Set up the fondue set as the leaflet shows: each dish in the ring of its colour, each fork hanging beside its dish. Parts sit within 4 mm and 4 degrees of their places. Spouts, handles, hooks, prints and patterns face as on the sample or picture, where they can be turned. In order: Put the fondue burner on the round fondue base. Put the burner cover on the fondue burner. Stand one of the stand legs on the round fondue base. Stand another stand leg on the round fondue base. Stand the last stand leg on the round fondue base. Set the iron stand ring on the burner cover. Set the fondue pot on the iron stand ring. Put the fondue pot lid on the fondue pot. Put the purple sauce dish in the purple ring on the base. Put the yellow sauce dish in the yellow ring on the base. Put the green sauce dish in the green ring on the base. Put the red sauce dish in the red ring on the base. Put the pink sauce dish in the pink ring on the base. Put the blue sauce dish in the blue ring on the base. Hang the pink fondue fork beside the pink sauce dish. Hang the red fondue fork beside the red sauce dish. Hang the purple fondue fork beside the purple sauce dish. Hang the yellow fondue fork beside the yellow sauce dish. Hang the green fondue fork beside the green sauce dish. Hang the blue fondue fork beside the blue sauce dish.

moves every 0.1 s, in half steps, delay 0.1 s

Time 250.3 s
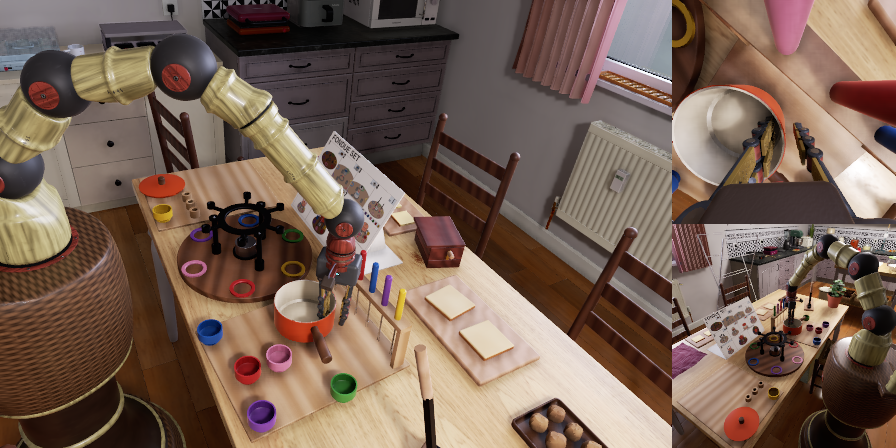C535 R518716463499600500597501474030e442573464

hold
hold
hold
hold
hold
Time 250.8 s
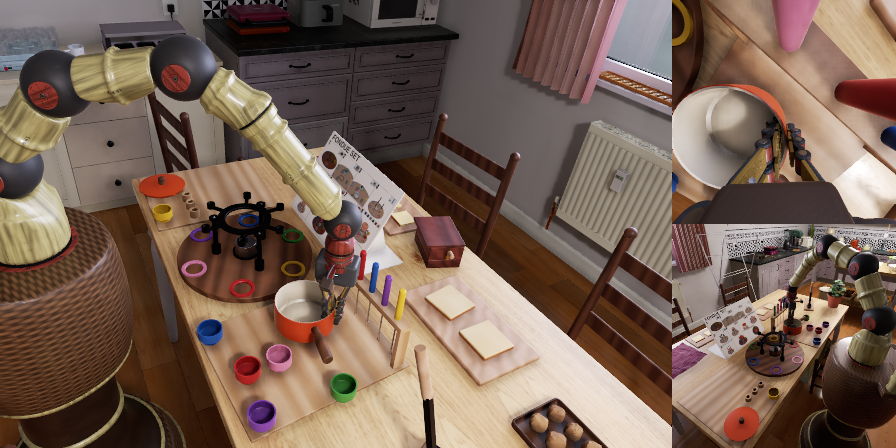C535 R518716463500600500597500474007e442574464

R498488500
R498476500
R496450501500502500500
R491422504500504502500
R483396509500510502500
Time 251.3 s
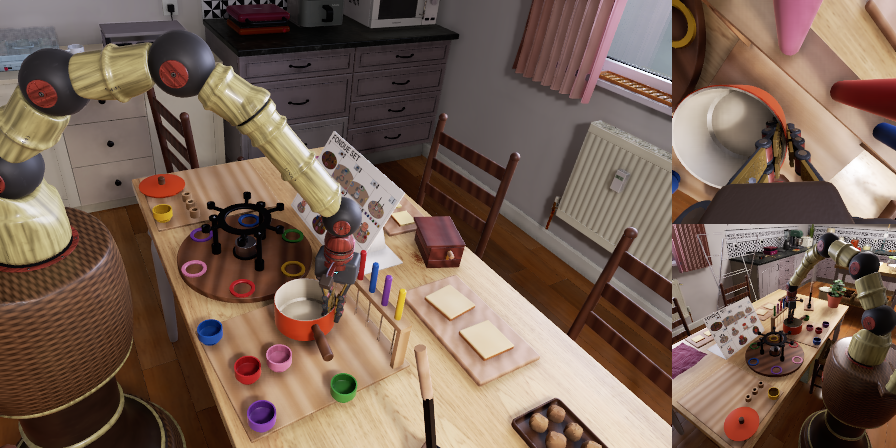C535 R518713463501600500596499474007e440571464

R475388517500518502500
R466392525500526502500
R455408531501532504500
R448430536501536504500
R446446537501538504500
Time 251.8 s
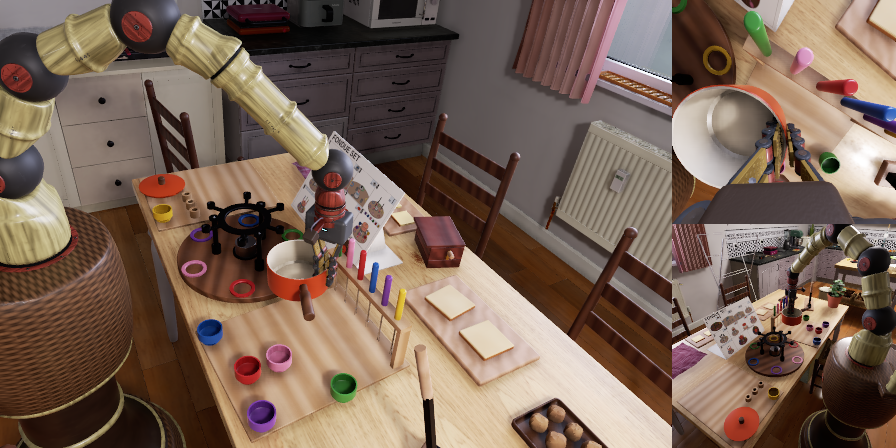C535 R511688468502600500590499456006e426553466

R446460537501538504500
R446468537501538504500
R446478537501538504500
R446482537503538504500
R446484537503538504500
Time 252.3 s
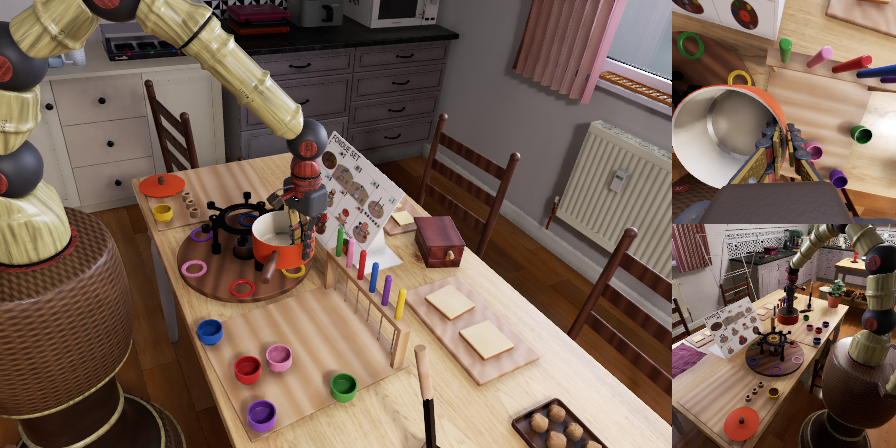C535 R497679478501600500569499427006e414544470

R446484537503536504500
R446484537503536504500
R446484537503538504500
R445484535503538504500
R445484535503538504500
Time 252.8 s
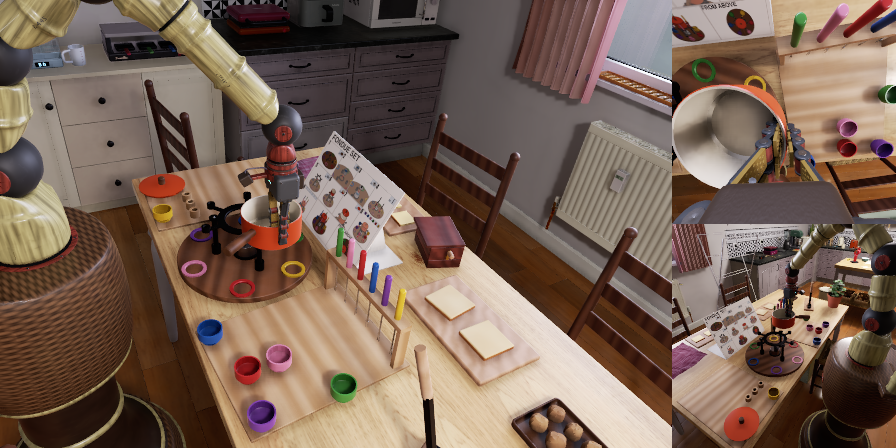C535 R484677487501600500542500409006e404538474

R446484537502538502500
R446484537502536502500
R446484537504536501500
R445484535505538503500
R447484534505538503500
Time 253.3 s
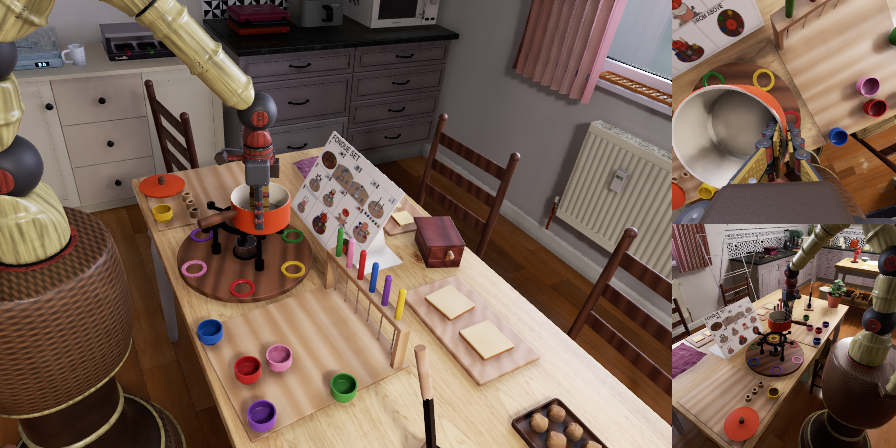C535 R469675498501600500505500400006e394534476

R448486536502536502500
R446486537502536502500
R446488537504538501500
R447490534504538501500
R451494532504534501500
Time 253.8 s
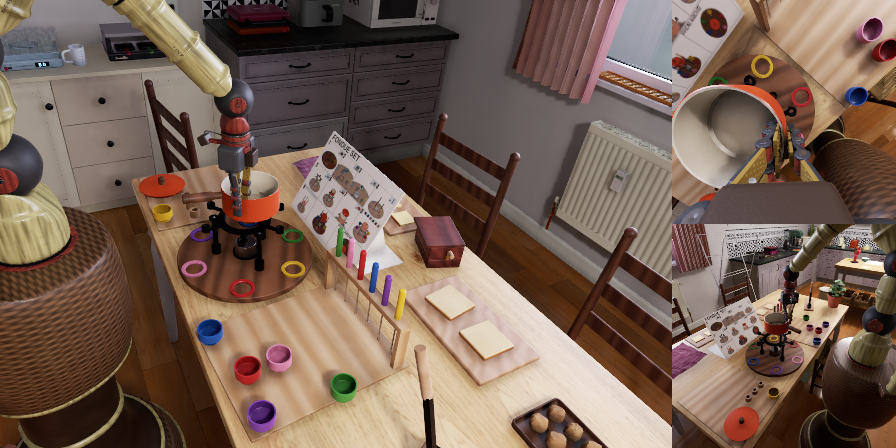C535 R457673507501600500473500404006e385531478

R460498526504526499500
R473506517504518499500
R485518509
R496524503502502502500
R500520498
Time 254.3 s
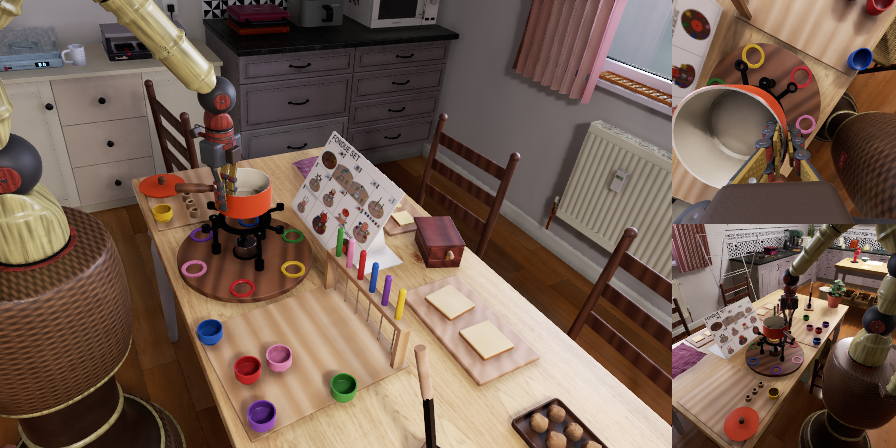C535 R447675514501600501450501413006e382531480

R500508498
R498498498
hold
R498494498504500497500
hold
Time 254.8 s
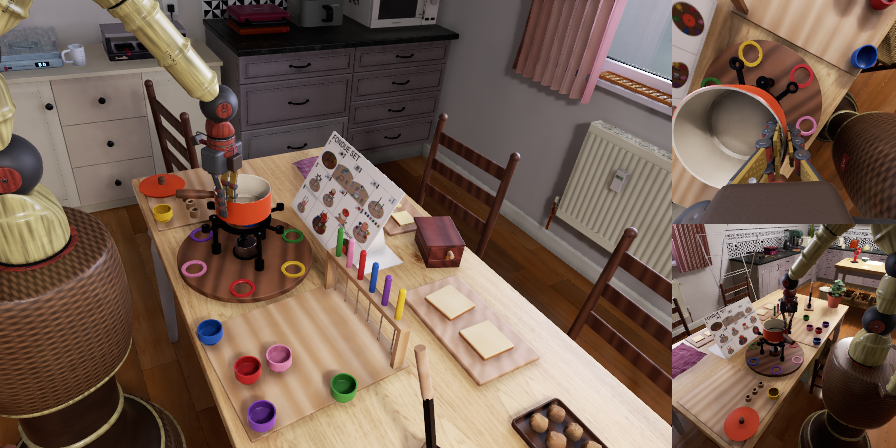C535 R447679514501600500450501413006e384532481

R498494500504500499500
hold
hold
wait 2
R500492498
hold
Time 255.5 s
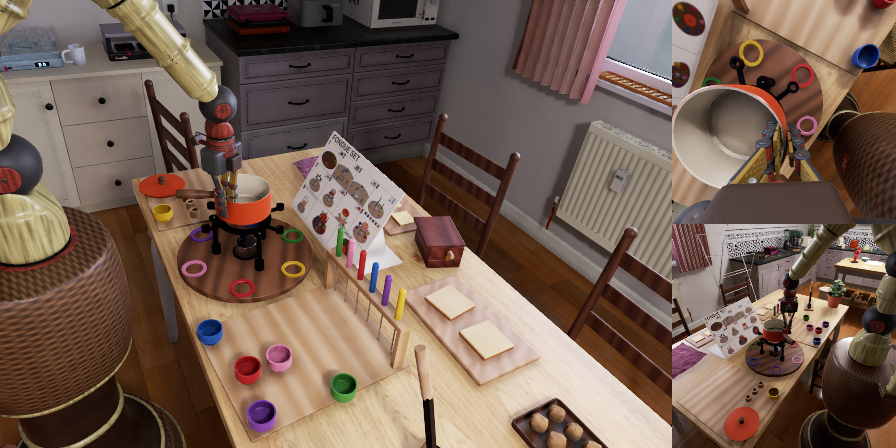C535 R447679514501600501450502413006e384532481

hold
hold
R498494498
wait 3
R500498500504502499500
R500502502
R500510502
R498514502
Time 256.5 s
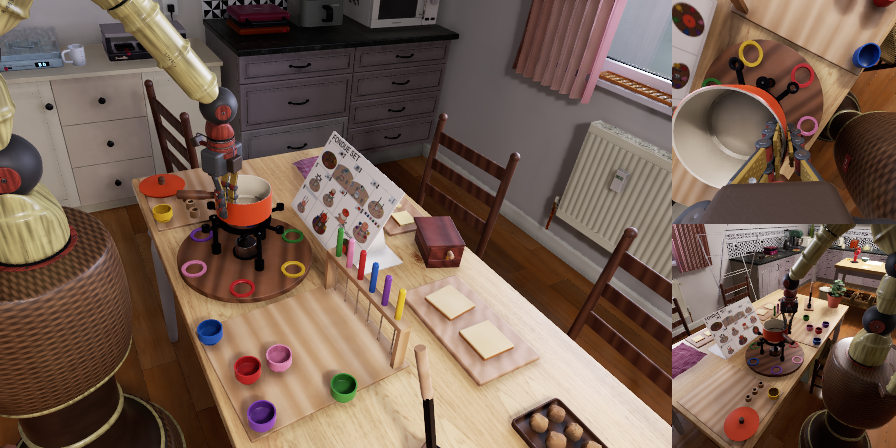C535 R447680514501600502449502414006e385532481

R498514500
R498510500
R498506498
R498502498
hold
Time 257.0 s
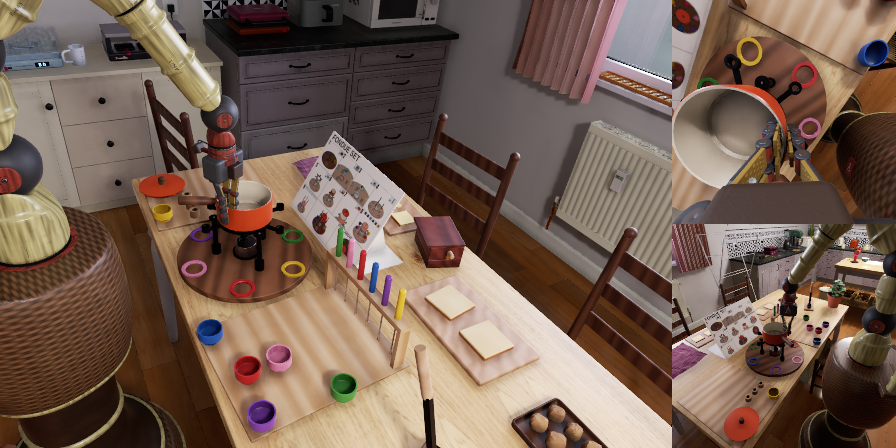C535 R448685514501600502449502414006e388534483

hold
R498500498500500500513
hold
hold
hold
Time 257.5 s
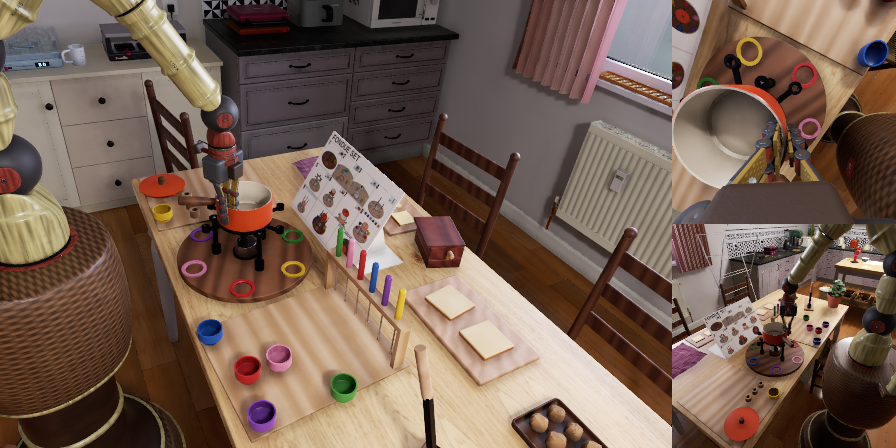C535 R448685514501600501449502414007e388534483

hold
hold
hold
hold
R498488498
R498476498
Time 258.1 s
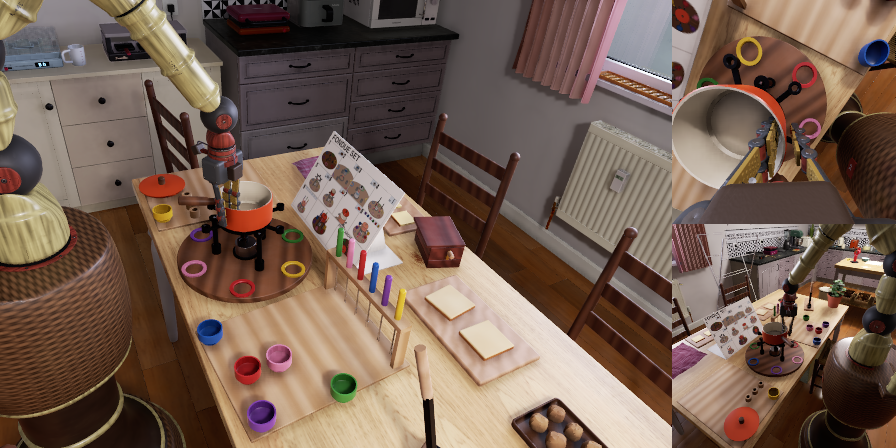C535 R447685514501600502449502414020e388534483

R498450500
R496426501
R495402505
R491390508
R488386514
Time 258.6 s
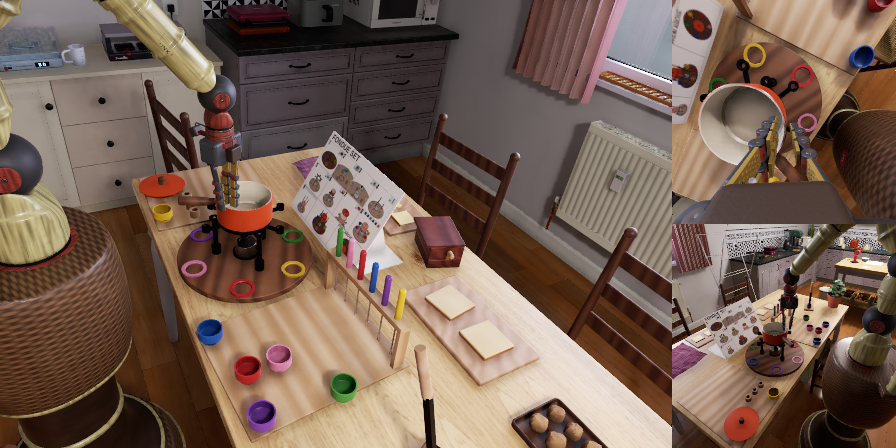C535 R447671515501600502449503414020e379529478

R482388522
R474396533
R464410547498500502522
R451444564
R439480577
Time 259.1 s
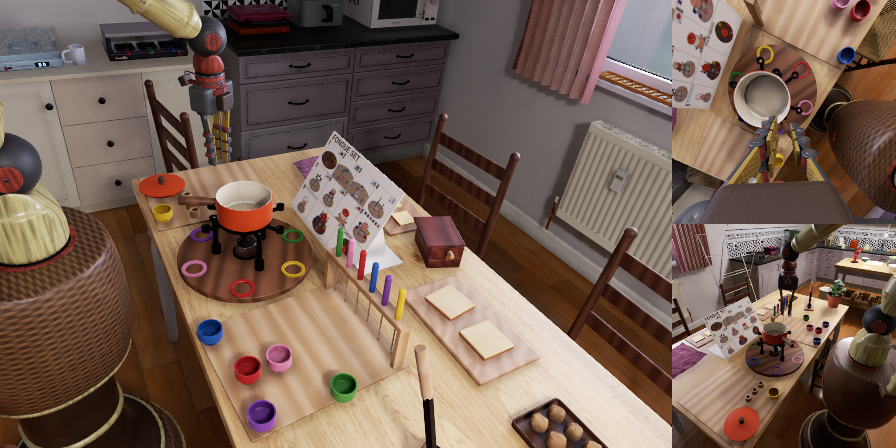C535 R441643522502600502449502414020e364523472

R436518581
R438542581
R439556578
R441560574
R441562574
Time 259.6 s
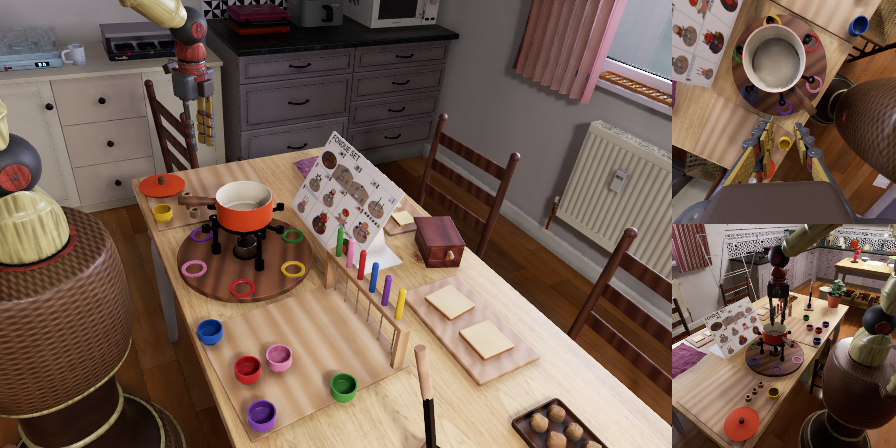C535 R426648543501600500449501414036e364524478

R439562575
R439562575
R441562574
R441562574
R441562574500498502500
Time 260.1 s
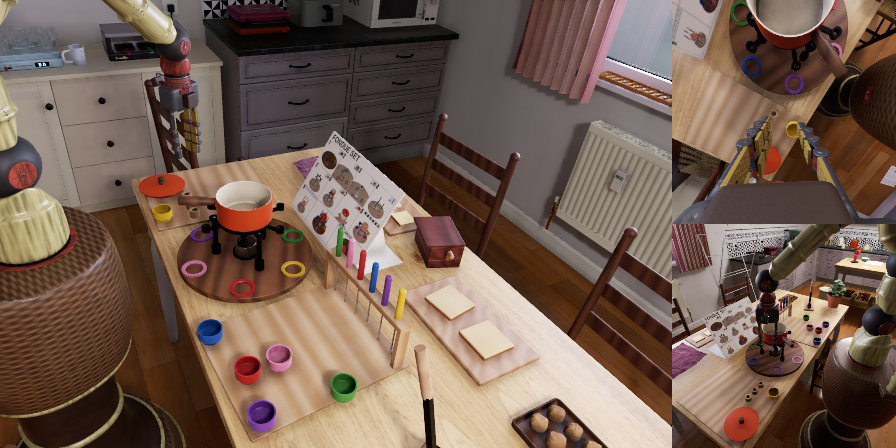C535 R412663562501600500449501414042e369529493

R441562574
R441562574
R441562574
R441562574
R443562574
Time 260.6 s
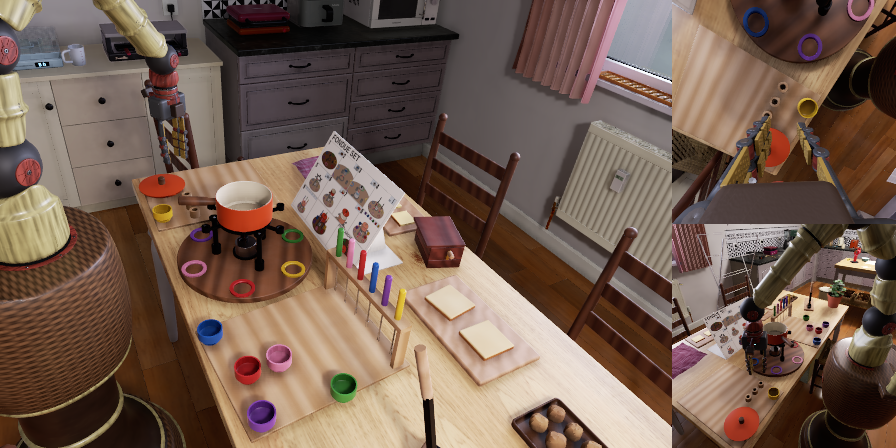C535 R395682584501600499450500414042e369539514

R443562574
R443562574
R442562572
R448558561
R458550549
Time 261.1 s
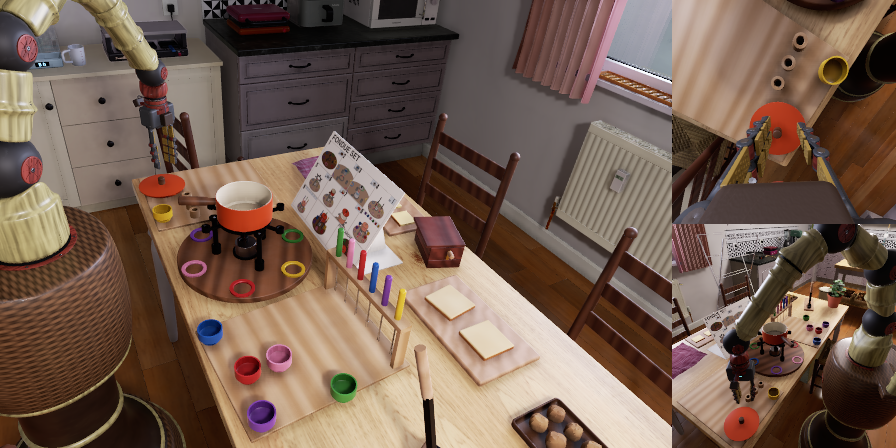C535 R380698605501600499450500414042e365552534

R477540529
R490534510
R498522500
R500512498
hold
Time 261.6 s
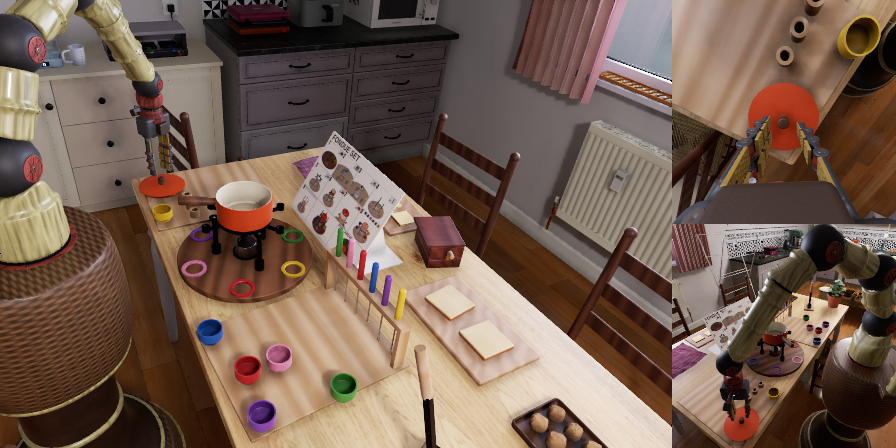C535 R374709612500600500450500414042e363561542

R499500496500500500500
hold
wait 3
R501496496
hold
hold
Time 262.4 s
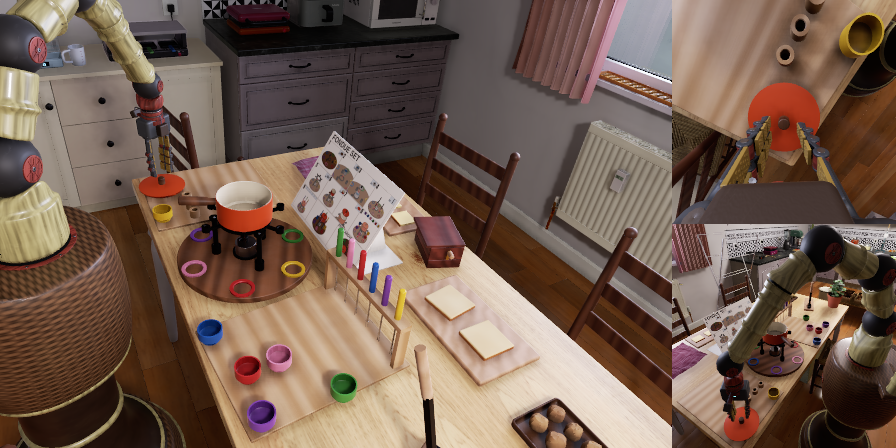C535 R374710612500600500450500414042e363561543

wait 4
R500502498
R500508498
R500522498
R500532498
R500532498
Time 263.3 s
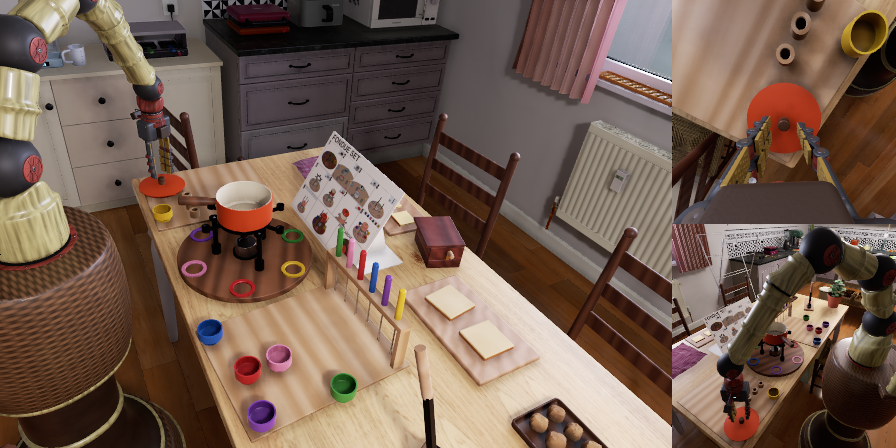C535 R374712612500600500450500414042e363563544

R500524498500500500460
R502514498500500500460
R502506498502500500460
hold
R499496496500500500464
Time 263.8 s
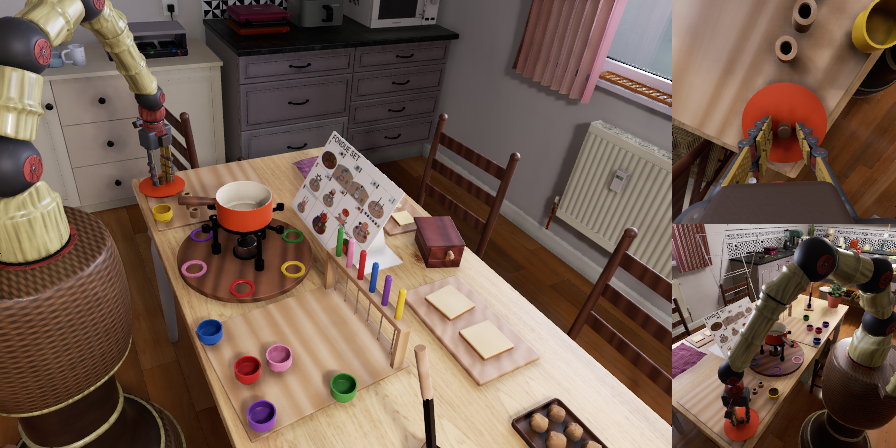C535 R374719612500600500450500414036e364567547

hold
hold
hold
hold
hold
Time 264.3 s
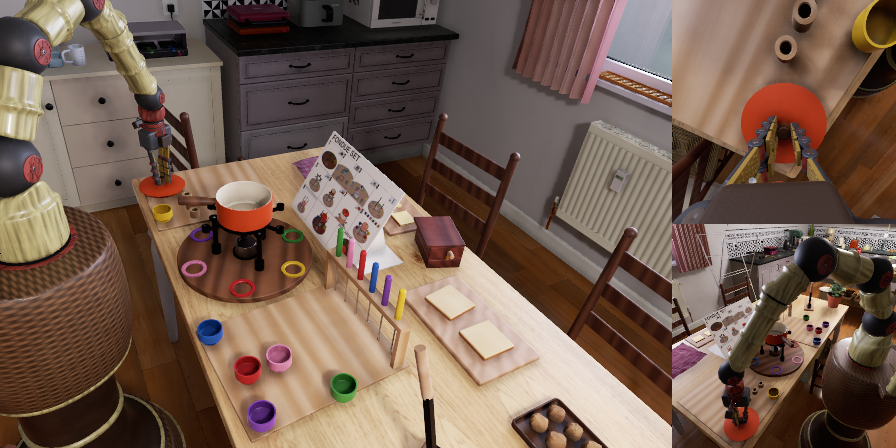C535 R374719612500600500450500414020e364567547

hold
R500488498
R501476496
R503452495
R505428493
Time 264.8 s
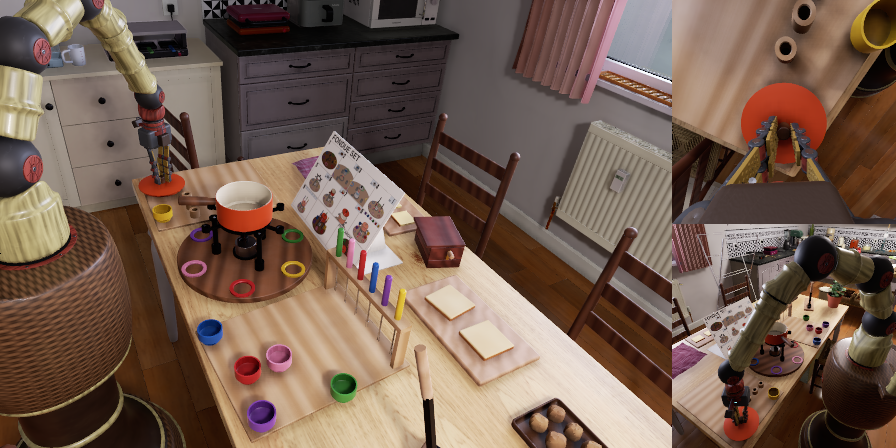C535 R374717612500600500450500414020e364566546

R512404486
R520394478
R533394467
R541402458
R551414446
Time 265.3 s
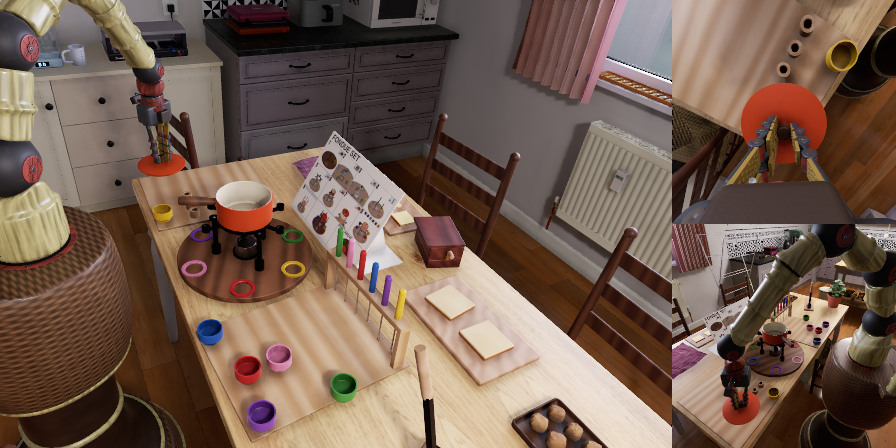C535 R378694608500600501450501414020e364551533

R560426438
R568440430
R572450426
R575462421
R577468421
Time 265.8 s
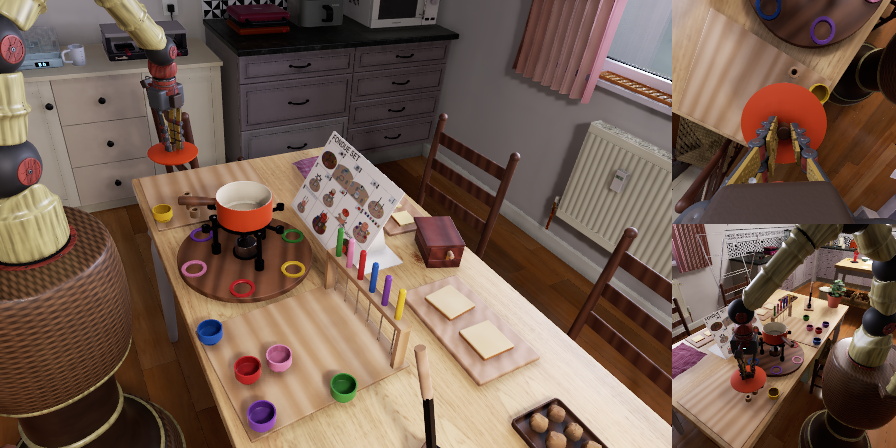C535 R394677592500600501450501414020e369539515

R578472418
R578474418
R578474418
R579472420
R579472420
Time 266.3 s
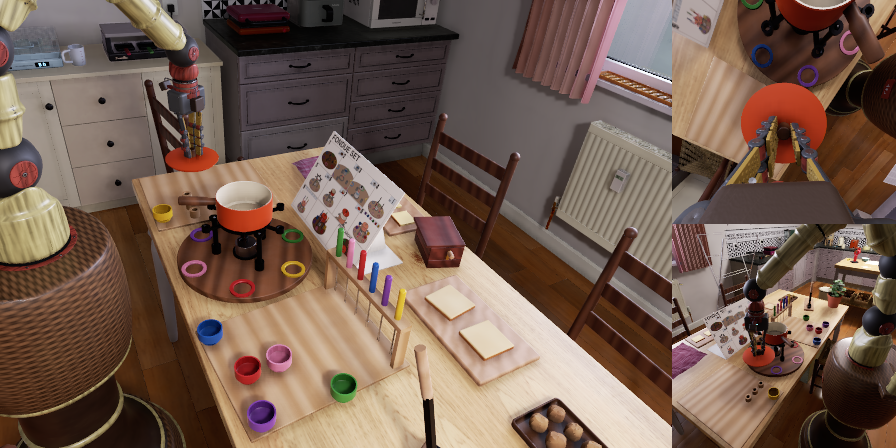C535 R415670571500600501450500414020e373533501

R578474418
R578474418
R578474418
R579474420
R579474420
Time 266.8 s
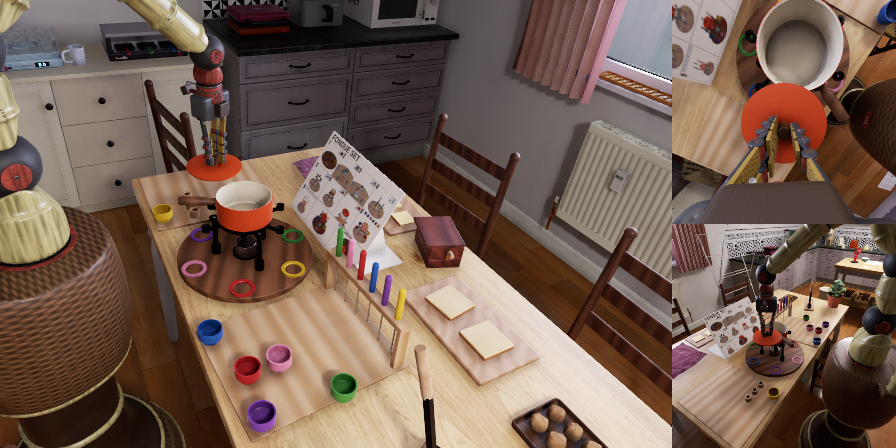C535 R435663550500600501450500414020e377530490

R579478420
R573482425
R556492441
R539502458
R520520478
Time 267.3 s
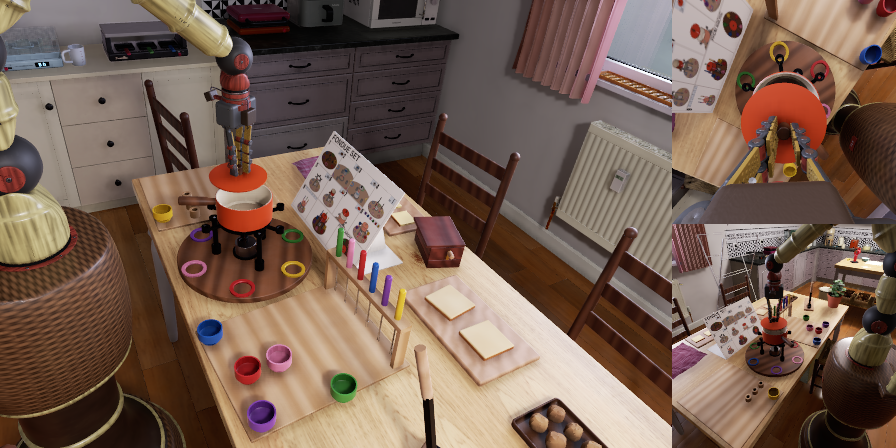C535 R454659532500600501450500414020e382529484

R507530493500500500500
R498526498
R498512498
hold
hold
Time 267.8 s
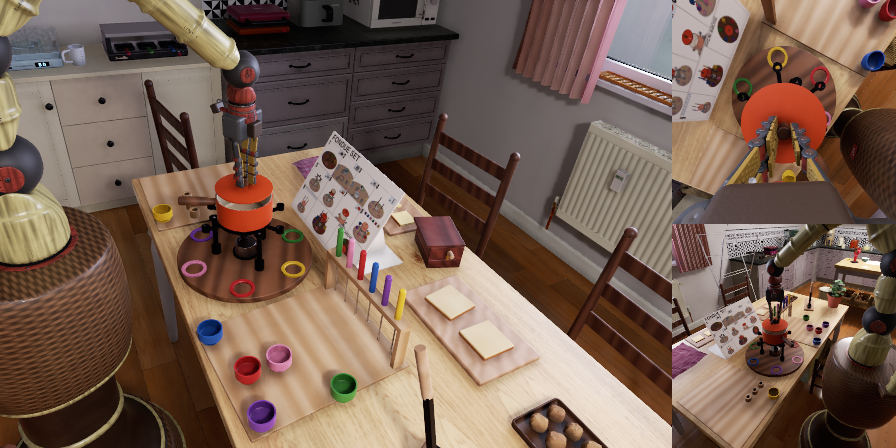C535 R457665529500600500450500414020e386531485

hold
hold
hold
hold
R498496500
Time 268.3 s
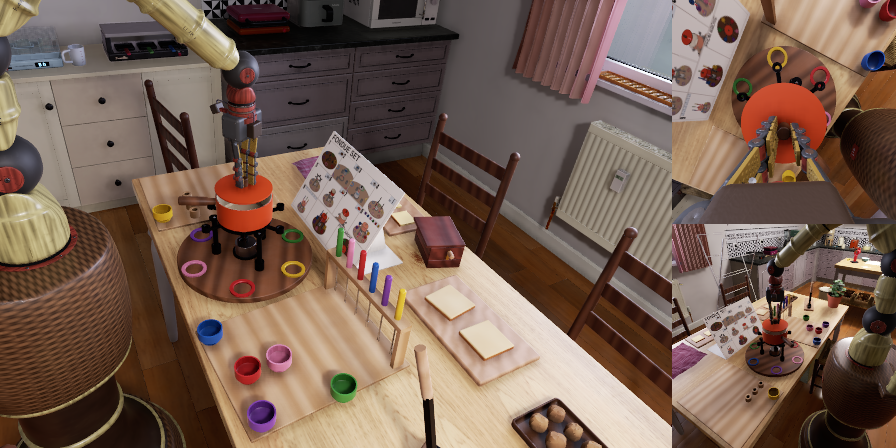C535 R457665529500600500450500414020e386531485

R496496501
hold
hold
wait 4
R500500498
R500506498
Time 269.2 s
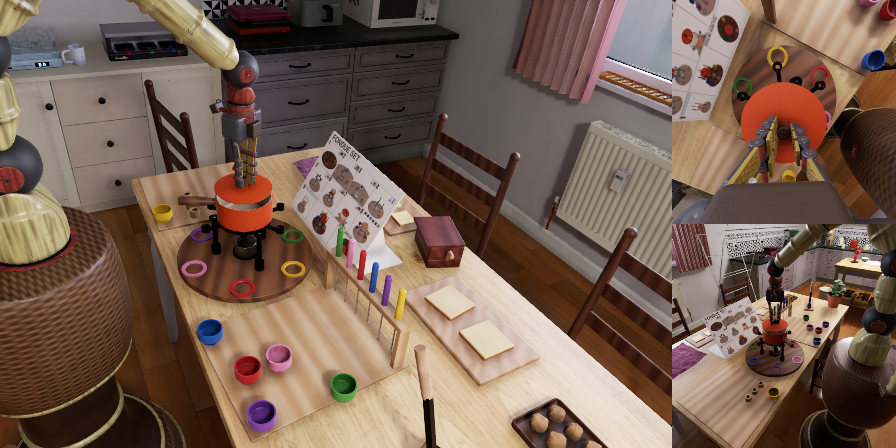C535 R456665529500600500450500414020e386531485

R500512498
R500516498
R500516498
R498514498
R498508498
